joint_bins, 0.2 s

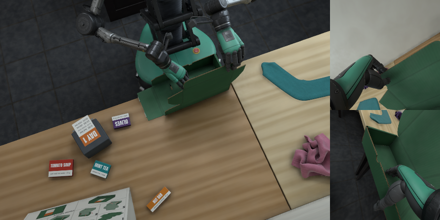R joints 36 45 -40 111 52 -69 0, 474 -134 821, -5 -6 -100, 72 69 -8, 96, tips 15 -12 123, 21 104 125, 4 106 125, -13 107 122, -28 104 102. L joints 66 18 -50 104 7 -88 54, 613 22 1071, 45 -2 -89, -89 -4 -45, 6, tips 15 -33 125, 21 -54 127, 4 -54 125, -13 -51 122, -28 -53 109. Torso joints 243. Base. Camera 1093 -338 2180, -34 7 -94, 34 94 -5

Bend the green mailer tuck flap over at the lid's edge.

128 128 128 128 128 128 128 255 128 128 128 128 128 128 128 128 128 128 128 128 128 128 128 120 139 115 139 97 148 147 0 128 126 127 128 131 127 128 127 128 128 130 128 128 130 128 127 128 128 128
